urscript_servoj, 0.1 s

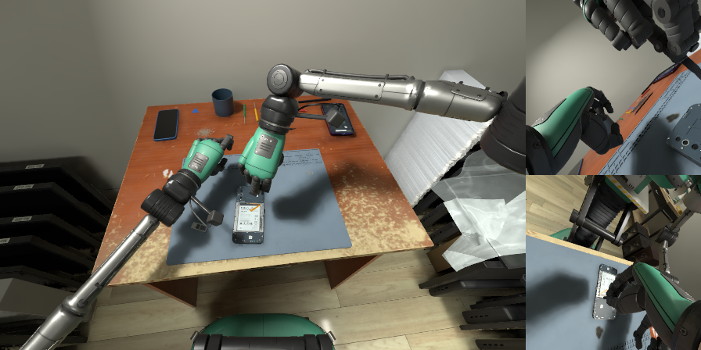R joints 94 24 -98 85 120 -81 -104, 430 -4 846, 10 6 -99, -92 38 -7, 0, tips 13 38 124, 21 48 122, 4 54 123, -9 33 67, -19 34 62. L joints 6 29 -24 111 -5 -8 22, 549 95 824, 73 -26 -63, -52 38 -76, 10, tips 17 -29 107, 18 -65 108, 6 -43 74, -10 -40 66, -21 -40 60. Torso joints 217. Base. Head 0 44. Camera 148 0 1258, 60 0 -80, 0 -100 0
servoj([1.6478, 0.4155, -1.7054, 1.4819, 2.1024, -1.4091, -1.8097]) # right
rq_move(255) # right
set_thumb([0.013, 0.038, 0.124]) # right
set_index([0.021, 0.048, 0.122]) # right
set_middle([0.004, 0.054, 0.123]) # right
set_ring([-0.009, 0.033, 0.067]) # right
set_little([-0.019, 0.034, 0.062]) # right
servoj([0.1010, 0.5112, -0.4125, 1.9344, -0.0843, -0.1456, 0.3793]) # left
rq_move(227) # left
set_thumb([0.017, -0.029, 0.107]) # left
set_index([0.018, -0.065, 0.108]) # left
set_middle([0.006, -0.043, 0.074]) # left
set_ring([-0.010, -0.040, 0.066]) # left
set_little([-0.021, -0.040, 0.060]) # left
set_torso([0.217])
set_base([0.000, 0.000, 0.0000])
set_head([0.0025, 0.7664])

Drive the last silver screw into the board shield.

servoj([1.6460, 0.4259, -1.7043, 1.4951, 2.0999, -1.3917, -1.7827]) # right
rq_move(254) # right
set_thumb([0.011, 0.046, 0.122]) # right
set_index([0.020, 0.047, 0.122]) # right
set_middle([0.005, 0.049, 0.120]) # right
set_little([-0.018, 0.034, 0.063]) # right
rq_move(228) # left
set_thumb([0.017, -0.028, 0.107]) # left
set_ring([-0.010, -0.040, 0.065]) # left
set_base([0.000, 0.000, 0.0003])
set_head([0.0038, 0.7662])
